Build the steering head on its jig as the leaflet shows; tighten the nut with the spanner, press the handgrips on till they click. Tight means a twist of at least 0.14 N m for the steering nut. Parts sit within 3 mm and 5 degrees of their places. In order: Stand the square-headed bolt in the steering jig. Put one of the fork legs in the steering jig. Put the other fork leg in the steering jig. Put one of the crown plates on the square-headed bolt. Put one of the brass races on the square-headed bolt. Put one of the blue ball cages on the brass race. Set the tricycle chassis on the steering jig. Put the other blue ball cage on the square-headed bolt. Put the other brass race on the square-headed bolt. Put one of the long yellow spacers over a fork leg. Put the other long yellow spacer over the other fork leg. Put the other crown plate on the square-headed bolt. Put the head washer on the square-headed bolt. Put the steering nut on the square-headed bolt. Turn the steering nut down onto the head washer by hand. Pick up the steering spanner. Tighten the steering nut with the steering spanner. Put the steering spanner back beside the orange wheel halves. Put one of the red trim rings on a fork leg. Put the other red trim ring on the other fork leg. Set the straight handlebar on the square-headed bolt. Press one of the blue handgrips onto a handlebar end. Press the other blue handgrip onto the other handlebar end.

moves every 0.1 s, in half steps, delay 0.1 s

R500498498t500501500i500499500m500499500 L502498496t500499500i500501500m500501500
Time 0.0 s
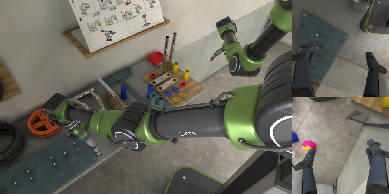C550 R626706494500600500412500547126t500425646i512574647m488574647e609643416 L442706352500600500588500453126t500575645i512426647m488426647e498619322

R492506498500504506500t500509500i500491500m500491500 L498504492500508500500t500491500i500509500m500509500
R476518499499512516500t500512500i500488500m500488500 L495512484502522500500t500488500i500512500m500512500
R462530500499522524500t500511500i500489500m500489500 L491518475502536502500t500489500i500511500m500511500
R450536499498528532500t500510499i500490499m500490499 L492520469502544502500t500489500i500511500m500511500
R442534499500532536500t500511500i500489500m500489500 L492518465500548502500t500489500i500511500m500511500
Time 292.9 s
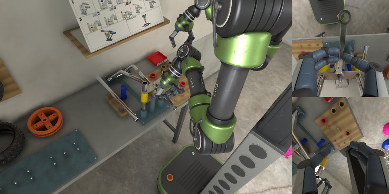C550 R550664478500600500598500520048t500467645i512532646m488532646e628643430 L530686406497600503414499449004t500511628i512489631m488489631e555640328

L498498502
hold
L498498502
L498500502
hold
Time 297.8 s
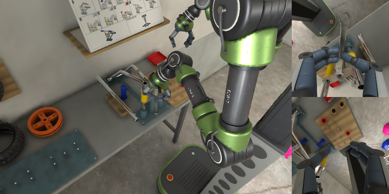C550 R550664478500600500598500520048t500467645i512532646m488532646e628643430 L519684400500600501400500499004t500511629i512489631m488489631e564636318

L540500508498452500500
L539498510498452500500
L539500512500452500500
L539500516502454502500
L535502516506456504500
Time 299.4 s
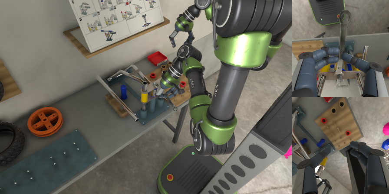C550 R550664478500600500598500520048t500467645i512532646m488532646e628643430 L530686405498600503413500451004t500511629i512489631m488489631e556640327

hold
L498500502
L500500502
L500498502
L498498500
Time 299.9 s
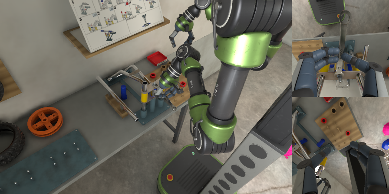C550 R550664478500600500598500520048t500467645i512532646m488532646e628643430 L529686406498600503413500451004t500511629i512489631m488489631e556640328

L498498502
hold
hold
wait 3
L496500504
L492498506500502500500
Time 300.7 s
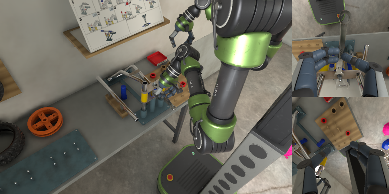C550 R550664478500600500598500520048t500467645i512532646m488532646e628643430 L529686407498600503413500451004t500511629i512489631m488489631e556640328

L484496503498516498500
L478494495494530496500
L473494488496540496500
L471496486498544498500
L471498488500546500500
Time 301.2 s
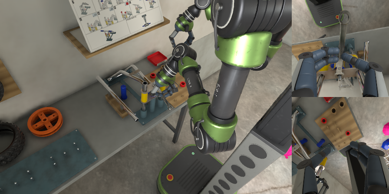C550 R550664478500600500598500520048t500467645i512532646m488532646e628643430 L525686407500600501407501462004t500511629i512489631m488489631e557640328

L471498490500548502500
L468498492500548502500
L468498494500548502500
L468498498502548502500
L470498498502544502500
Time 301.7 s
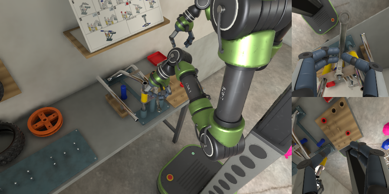C550 R550664478500600500598500520048t500467645i512532646m488532646e628643430 L519686405501600500400501495004t500511628i512489631m488489631e561638324

L478498499502532502500
hold
L500498500500502502500
L506500498500494500500
L509500488500492500500
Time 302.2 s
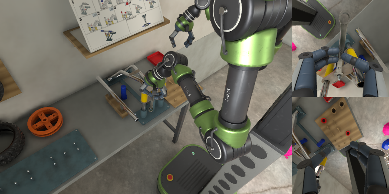C550 R550664478500600500598500520048t500467645i512532646m488532646e628643430 L515686405500600501401500515004t500511628i512489631m488489631e565638322

L509498478
L508492472
L505486474
L505486482
hold
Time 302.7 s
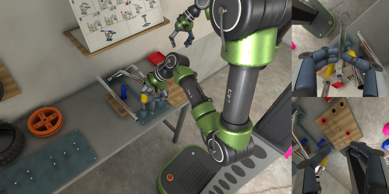C550 R550664478500600500598500520048t500467645i512532646m488532646e628643430 L516685401500600501401500511004t500511628i512489631m488489631e566637319

hold
hold
hold
L502478498
L500454498
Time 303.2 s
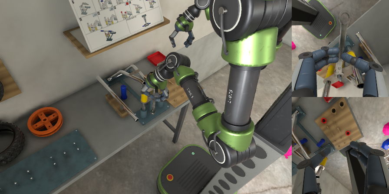C550 R550664478500600500598500520048t500467645i512532646m488532646e628643430 L516684400500600501401500511004t500511628i512489631m488489631e566636319

L496426498
L484414495500496500500
L450438491500486500500
L415472487498474502500
L387502481498464502500
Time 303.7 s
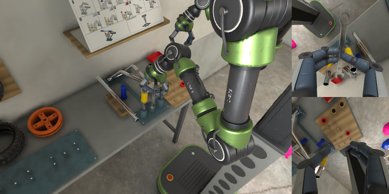C550 R550664478500600500598500520048t500467645i512532646m488532646e628642430 L513672400500600501400500509004t500511628i512489631m488489631e566637322

L373514481498460504500
L367520478498460504500
L367522478498460506500
L367524476498460506500
L367524476498460506500
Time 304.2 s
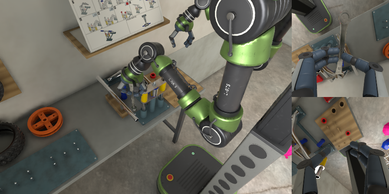C550 R550664478500600500598500520048t500467645i512532646m488532646e628643430 L488674397499600500401499483004t500511628i512489631m488489631e563641339

L367522476498460506500
L367522478500460506500
L367522478500460506500
L367522478498460506500
L373522481498460506500
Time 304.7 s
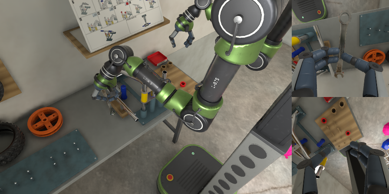C550 R550664478500600500598500520048t500467645i512532646m488532646e628643430 L461679392497600499410497456004t500511628i512489631m488489631e548642353

L383520481498464504500
L407516485500470504500
L431510488500478504500
L460504494
hold
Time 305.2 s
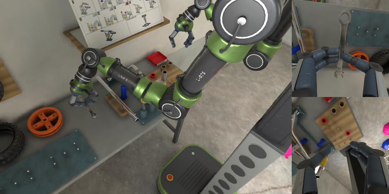C550 R550664478500600500598500520048t500467645i512532646m488532646e629643430 L439683389496600497423495437004t500511628i512489631m488489631e531639362

hold
hold
hold
hold
hold
R502502500 L502500498
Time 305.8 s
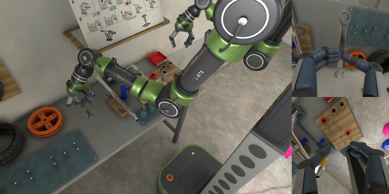C550 R550664478500600500598500520048t500467645i512532646m488532646e629643430 L436683389495600496424494435004t500511628i512489631m488489631e529639363

R502508500e498510502 L502508498e498508502
R504520498e498522502 L504520498e498522502
R504534498e498538502 L504534498e498536502
R502548498e500548500 L502548500e498546502
R502560500e502552500 L502560500e498552502
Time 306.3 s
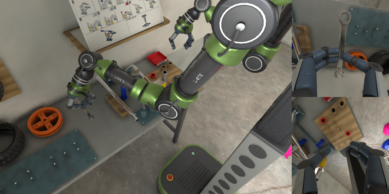C550 R550668478500600500598500520048t500467645i512532646m488532646e629645430 L436688389495600496424494435004t500511628i512489631m488489631e529641363

R502566500e502554498 L502564500e498554502
R502562500e502554498 L502560500e498554502
R502558498e500554500 L502556498e498554502
R502552498e498554502 L502550498e498554502
R502552498e498554502 L502550498e498554502
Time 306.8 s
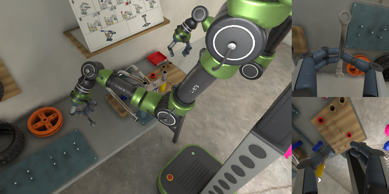C550 R550681478500600500598500520048t500467645i512532646m488532646e629656430 L436700389495600496424494435004t500511628i512489631m488489631e529652363

R502554498e498554502 L502552500e498554502
R502552500e498554502 L502552500e498554502
R504554500e498554502 L502552500e498554502
R504554500e500554500 L502552498e498554502
R502552498e498554502 L502550498e498554502
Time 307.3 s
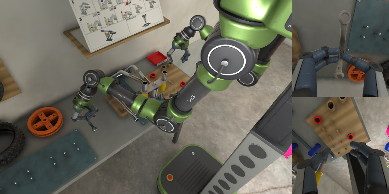C550 R550692478500600500598500520048t500467645i512532646m488532646e629667430 L436711389495600496424494435004t500511628i512489631m488489631e529663363

R502552498e498554502 L502550498e498554502
R502552498e498554502 L502552500e498554502
R502552500e498554502 L502552500e498554502
R502554500e498554502 L502554500e498554502
R502552500e498554502 L502552500e498554502
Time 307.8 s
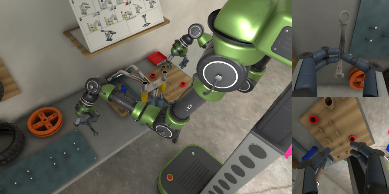C550 R550703478500600500598500520048t500467645i512532646m488532646e629678430 L436722389495600496424494435004t500511628i512489631m488489631e529674363

R502552500e498554502 L502552498e498554502
R502548498e498554502 L502546498e498554502
R502538498e494552504 L502536498e498552502
R502526498e496538504 L502524500e498538502
R502512500
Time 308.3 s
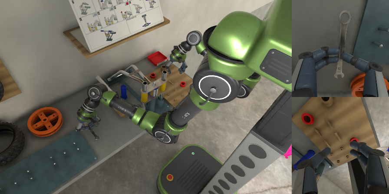C550 R550713478500600500598500520048t500467645i512532646m488532646e629689430 L436732389495600496424494435004t500511628i512489631m488489631e529685363

hold
hold
hold
L489500513
L474502529
L455506552
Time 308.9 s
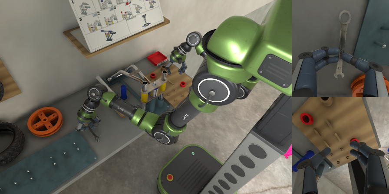C550 R550714478500600500598500520048t500467645i512532646m488532646e628692430 L435733390495600496424494435004t500511628i512489631m488489631e528688363

L440508569
L429510578
L425508582
L425508584500500502500
L427508582
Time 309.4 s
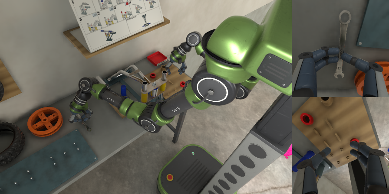C550 R550714478500600500598500520048t500467645i512532646m488532646e628692430 L422736404495600496424494435004t500511628i512489631m488489631e515681373

L434508576
L442508565500500502500
L455512550
L466518536
L481518523
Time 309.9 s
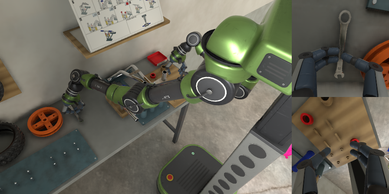C550 R550714478500600500598500520048t500467645i512532646m488532646e629692430 L409738418495600495425493435004t500511628i512489631m488489631e498666385

L491516512t500495497m500504499
Lt500498499i500501499m500501499
L502504500t500501500i500499500m500499500
Lt500502500i500497500m500497500
Lt500504500i500496500m500496500
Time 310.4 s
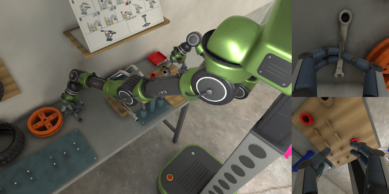C550 R550714478500600500598500520048t500467645i512532646m488532646e629692430 L407741420494600496425493435005t500511628i512489631m488489631e493658390

Lt500505500i500495500m500495500
Lt500508501i500495500m500495500
Lt500506501i500496500
Lt500503501
hold
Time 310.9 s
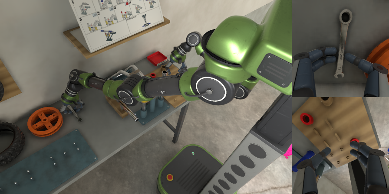C550 R550714478500600500598500520048t500467645i512532646m488532646e629692430 L407741420494600496425493435020t500519629i512482631m488483631e493658390

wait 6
L504496498
hold
hold
hold
L504480498
L506464496
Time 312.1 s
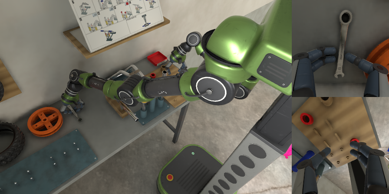C550 R550714478500600500598500520048t500467645i512532646m488532646e629692430 L407741420494600496425493435020t500519630i512482631m488482631e493659389

L519458483500502500500
L540462464500506498500
L564472438502510496500
L583480419502512496500
L595486407502514496500
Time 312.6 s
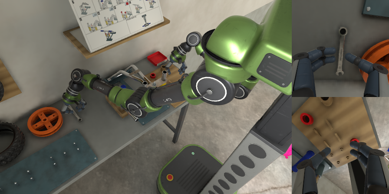C550 R550714478500600500598500520048t500467645i512532646m488532646e629692430 L414734414495600497422494437020t500519630i512482631m488482631e501669383

L600490404502516494500
L602492404502516494500
L600492404502516494500
L593492411502514496500
L583492421502514496500
